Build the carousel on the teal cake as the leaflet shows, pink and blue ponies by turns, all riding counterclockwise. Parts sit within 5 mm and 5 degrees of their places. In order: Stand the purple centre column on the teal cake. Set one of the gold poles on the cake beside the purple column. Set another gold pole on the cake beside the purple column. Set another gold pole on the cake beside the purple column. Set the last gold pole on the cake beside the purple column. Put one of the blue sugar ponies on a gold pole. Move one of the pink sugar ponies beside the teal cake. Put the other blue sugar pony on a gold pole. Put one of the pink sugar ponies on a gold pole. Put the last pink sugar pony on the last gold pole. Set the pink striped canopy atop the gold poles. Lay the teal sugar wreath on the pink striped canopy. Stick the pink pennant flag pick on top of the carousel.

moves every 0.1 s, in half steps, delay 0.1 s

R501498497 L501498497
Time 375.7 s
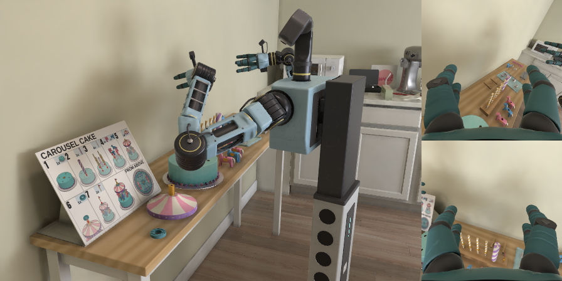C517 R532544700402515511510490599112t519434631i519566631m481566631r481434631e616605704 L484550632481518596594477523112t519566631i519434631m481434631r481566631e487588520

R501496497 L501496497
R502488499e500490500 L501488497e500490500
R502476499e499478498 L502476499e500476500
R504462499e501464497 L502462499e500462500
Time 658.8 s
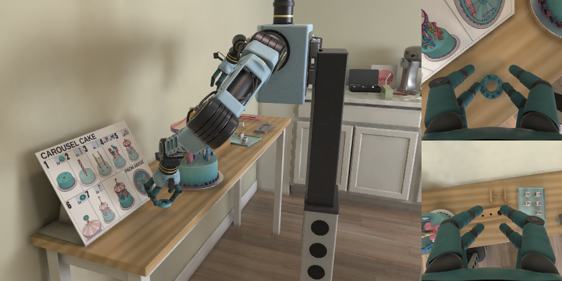C517 R509569701457587526551500586027t519478631i519521631m481522631r481478631e609525683 L460637548478589541588500547056t519536631i519464631m481473633r481527633e503553465

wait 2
L509476520500504500500
L514450542500510500500
L522422564500514500500
L524406576500516500500
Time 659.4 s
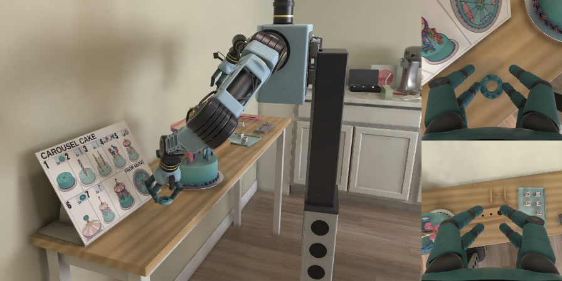C517 R509569701457587526551500586027t519478631i519521631m481522631r481478631e609525683 L461632552480589541590500544056t519536631i519464631m481473633r481527633e501552466

L526398582500518500500
L526394582500518500500
L526392582502520499500e454498543
L526390582502520499500
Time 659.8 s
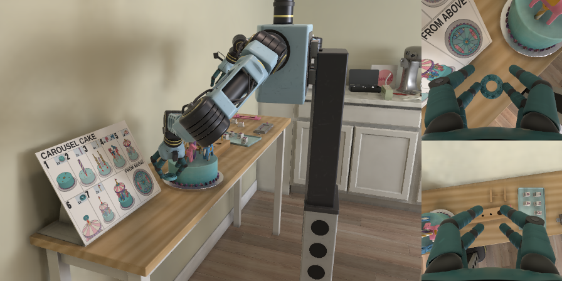C517 R509569701457587526551500586027t519478631i519521631m481522631r481478631e609525683 L465614567484589543594500535056t519536631i519464631m481473633r481527633e495553472

L526390582500520500500
L526392582500518500500
L525394585500518500500
L525396586502518499500
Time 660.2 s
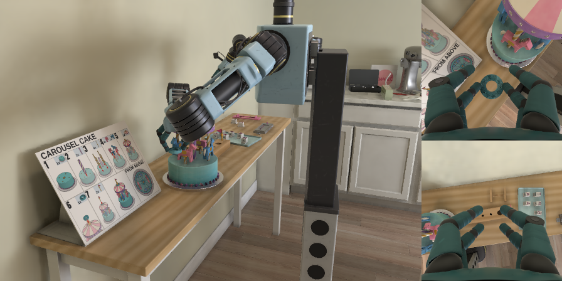C517 R509569701457587526551500586027t519478631i519521631m481522631r481478631e609525683 L470593583489589545597500523056t519536631i519464631m481473633r481527633e486552483

L529398590502520499500
L529402591500520500500
L531410597500518500500
L536418604500518500500
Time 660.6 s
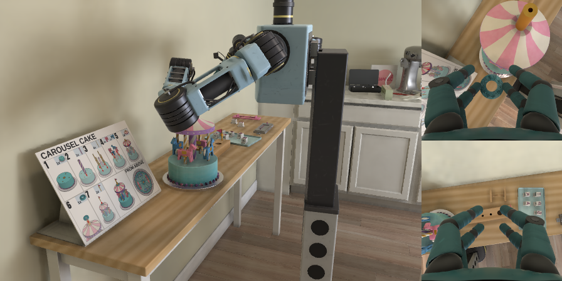C517 R509569702457587526551500586027t519478631i519521631m481522631r481478631e609525683 L475576600495589546599500511056t519536631i519464631m481473633r481527633e477549501

L540436611502518499500
L541456613502518499500
L537482597503514501500
L530500576503512501500
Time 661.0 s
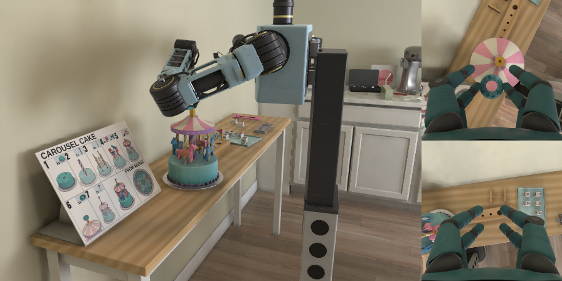C517 R509569702457587526552500586027t519478631i519521631m481522631r481478631e609526683 L481568619500589546600500501056t519536631i519464631m481473633r481527633e474544522

L519506544
hold
hold
hold
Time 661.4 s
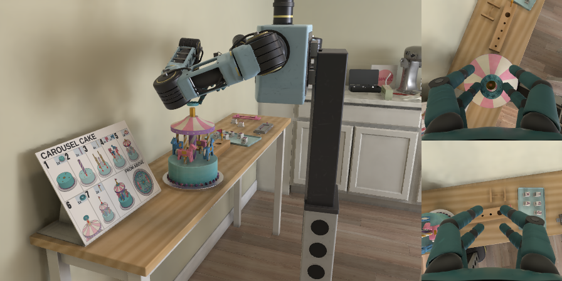C517 R509569702457587526551500586027t519478631i519521631m481522631r481478631e609526683 L483569626501589546600500498056t519536631i519464631m481473633r481527633e475544527

hold
L499504498
L499510496
L499512496
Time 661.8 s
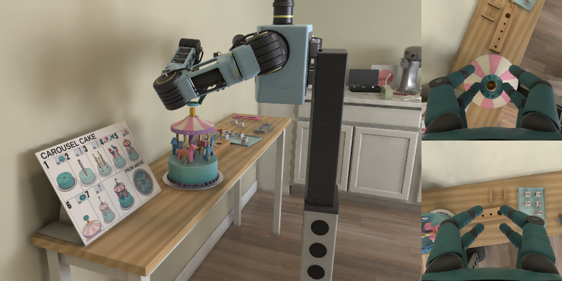C517 R509569702457587526551500586027t519478631i519521631m481522631r481478631e609526683 L483569626501588547600500498056t519536631i519464631m481473633r481527633e475544527

L498512494
L499510496
L501508496
L501508497
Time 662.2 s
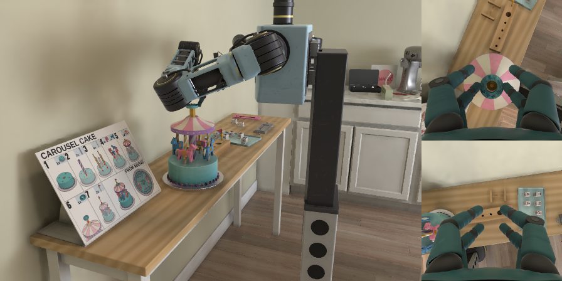C517 R509569702457587526551500586027t519478631i519521631m481522631r481478631e609526683 L482571625501588547600500498056t519536631i519464631m481473633r481527633e475545526

L503508497
hold
hold
hold
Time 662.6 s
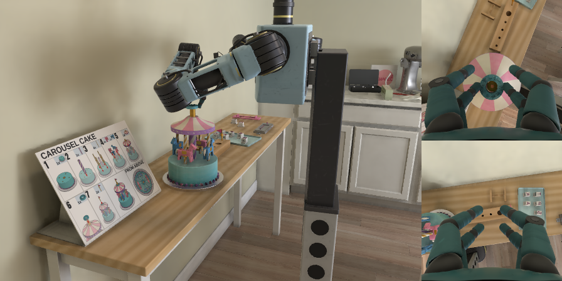C517 R509569702457587526551500586027t519478631i519521631m481522631r481478631e609526683 L483573625501588547600500498056t519536631i519464631m481473633r481527633e475546526

hold
hold
hold
L501498496
hold
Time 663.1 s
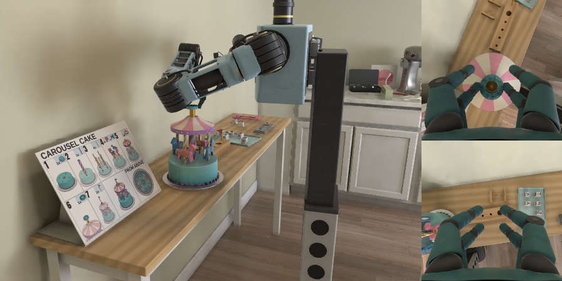C517 R509569702457587526551500586027t519478631i519521631m481522631r481478631e609526683 L482573625501588547600500498056t519536631i519464631m481473633r481527633e475546526

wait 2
L501490497
L501484497e502500506
L501484497
hold
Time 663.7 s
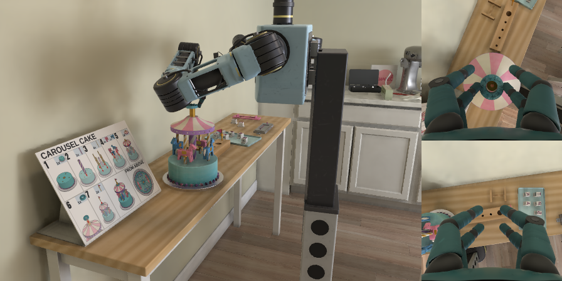C517 R509569702457587526551500586027t519478631i519521631m481522631r481478631e609525683 L482571625501588547600500498056t519536631i519464631m481473633r481527633e475546527

hold
hold
L503504497
L503508497
L503510497
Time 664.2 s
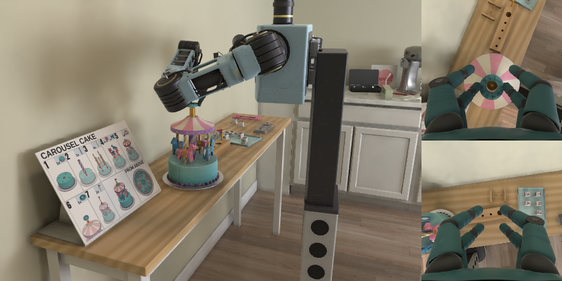C517 R509569702457587526551500586027t519478631i519521631m481522631r481478631e609525683 L482571625501588547600500498056t519536631i519464631m481473633r481527633e475546527

L503508497
L501508497
L501508497
hold
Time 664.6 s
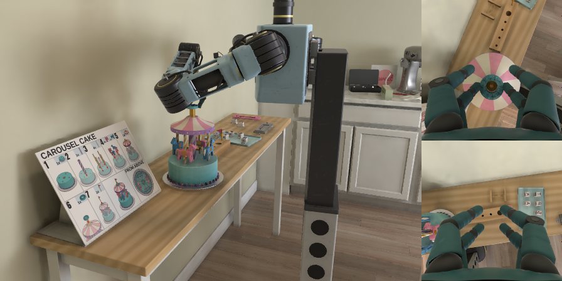C517 R509569702457587526551500586027t519478631i519521631m481522631r481478631e609525683 L482573625501588547600500498056t519536631i519464631m481473633r481527633e476546526

hold
hold
hold
L503512497
L503524497
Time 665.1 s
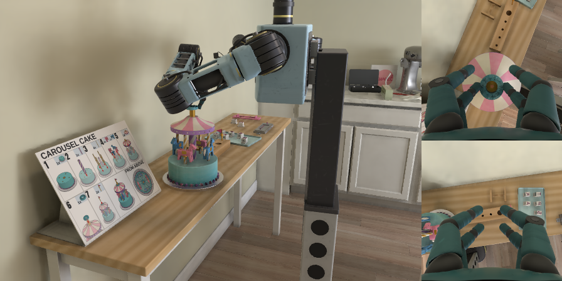C517 R509569702457587526551500586027t519478631i519521631m481522631r481478631e609525683 L482574625501588547600500498056t519536631i519464631m481473633r481527633e476547526

L503532497
L501530497
L501526497
L501520497
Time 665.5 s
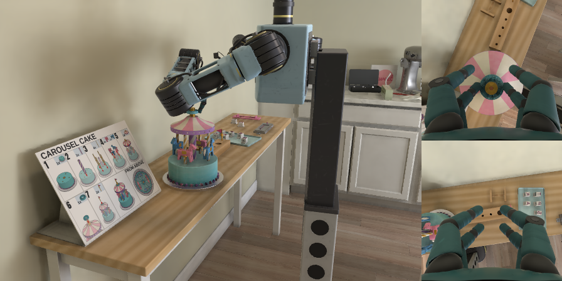C517 R509569702457587526551500586027t519478631i519521631m481522631r481478631e609525683 L483579625501588547600500498056t519536631i519464631m481473633r481527633e477549525

L501514496
hold
hold
hold
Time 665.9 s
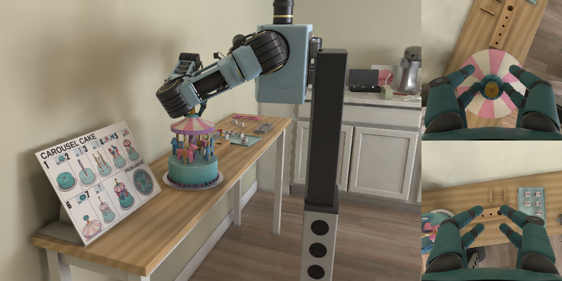C517 R509569702457587526551500586027t519478631i519521631m481522631r481478631e609525683 L482581625501588547600500498056t519536631i519464631m481473633r481528633e477550525

Lm500508499r500492499
Lm500503500r500497500
Lt500501500i500499500m500499500r500501500
Lt500504500i500496500m500497500r500503500
Lt500506500i500494500m500495499r500505499
Lt500503500i500496500m500486498r500514498
Lt500499500i500500501m500490498r500510498
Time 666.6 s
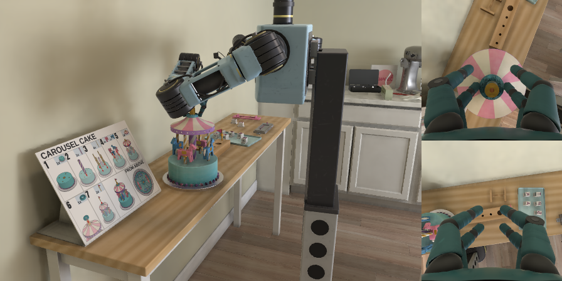C517 R509569702457587526551500586027t519478631i519521631m481522631r481478631e609525683 L482581625501588547600500498065t519541631i519460631m481467633r481533632e477550525

Li500502500m500494499r500506499
Lm500499499
Li500501500
Lr500499500
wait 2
R503524509500490500500t500493500i500508500m500507500r500493500 L501470497
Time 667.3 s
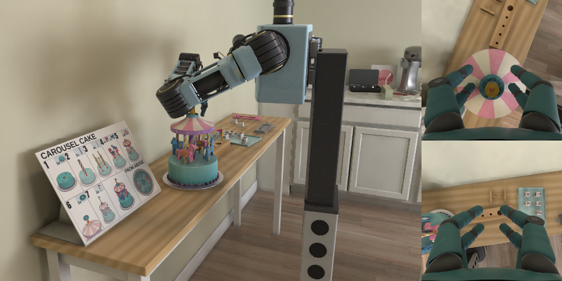C517 R509569702457587526551500586027t519478631i519521631m481522631r481478631e609525683 L482581625501588547600500498061t519539631i519461631m481461631r481539631e477550525

R504552524499482498500e501506497 L501442496
R507582540499472498500 L497426484500494500500
R509598550499466496500 L491430467500486500500
R510606554499464496500 L480444435500474500500e487490456
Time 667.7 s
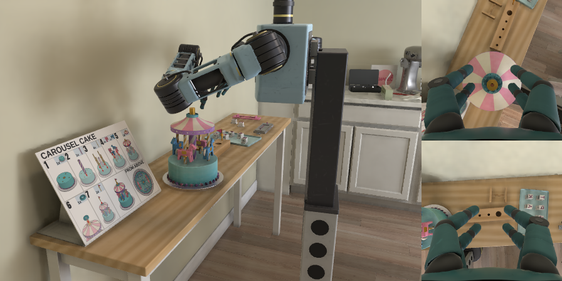C517 R509583709455588517536500593042t519471631i519529631m481529631r481471631e609525683 L481569622499588547600500503061t519539631i519461631m481461631r481539631e475545524

R509610556499462496500 L468456405500466500500e488496428
R508610554499462498500 L460470383500462500500e495504405
R508610554501462497500 L457480373500460500500
R511608556501462497500 L456488371500460500500
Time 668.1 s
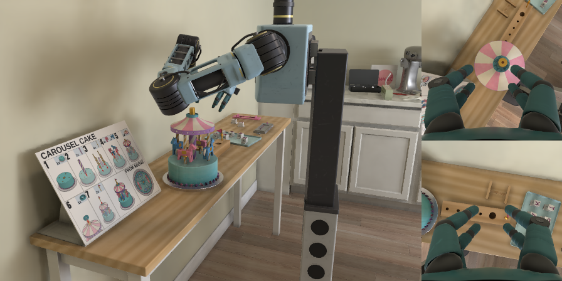C517 R510601717454589507517501599042t519471631i519529631m481529631r481471631e602525687 L475564606490588547598500522061t519539631i519461631m481461631r481539631e474545509

R511606556501464496500e413484542 L454494372500460500500
R509590550501470497500e409486537 L455498374500458500500
R505572540503476497500 L455500374500458500500
R504542524504486499500 L454504372498458501500
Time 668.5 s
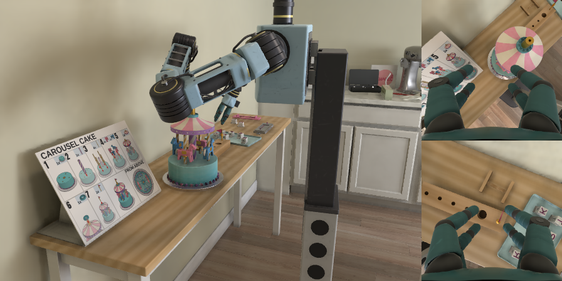C517 R511617726456590497497501600042t519471631i519529631m481529631r481471631e588523693 L467563584478587544589500545061t519539631i519461631m481461631r481539631e478544489

L455506369498460501500
R503502501 L455506369498460501500
L457506369500460500500
L456508371500458500500
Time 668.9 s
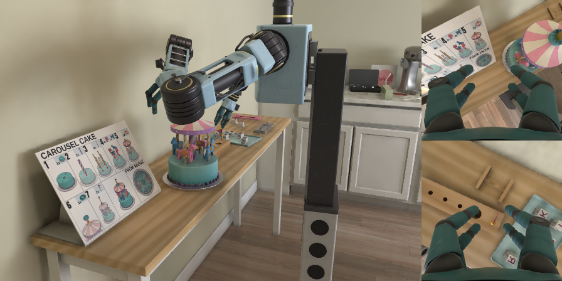C517 R511620727456590497494500600042t519471631i519529631m481529631r481471631e585523694 L459564562468587538576500565061t519539631i519461631m481461631r481539631e489539469

L455510374500458500500
L453510375498458501500
L455508374498460501500
L455508374498460501500
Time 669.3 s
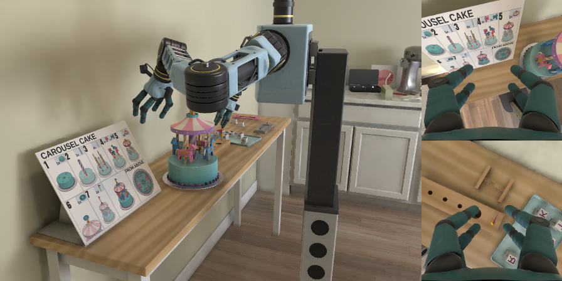C517 R511620727456590497494500600042t519471631i519529631m481529631r481471631e584523694 L451566540460587529558500582061t519539631i519461631m481461631r481539631e503527455

L457508373500460500500
L455508374501458502500
L455508374501458502500
L455508374499460503500
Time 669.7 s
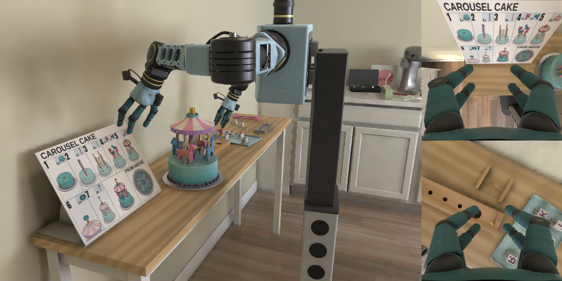C517 R511620727456590497494500600042t519471631i519529631m481529631r481471631e584523694 L443568518454587519536499593061t519539631i519461631m481461631r481539631e516513448

L455508374498460501500
L455506376498460501500
L457504381500462500500
L466502400501468502500
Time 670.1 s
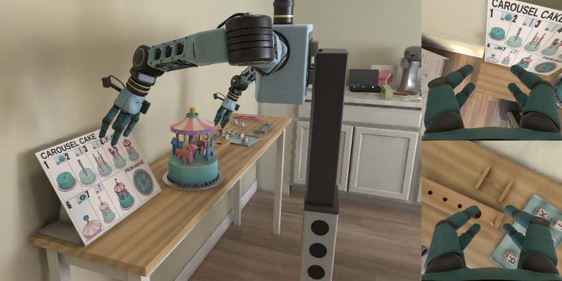C517 R511620727456590497494500600042t519471631i519529631m481529631r481471631e584523694 L435569497451587507513499599061t519539631i519461631m481461631r481539631e522506448

L473500422499474503500
L486498454
L495498479498492501500
hold
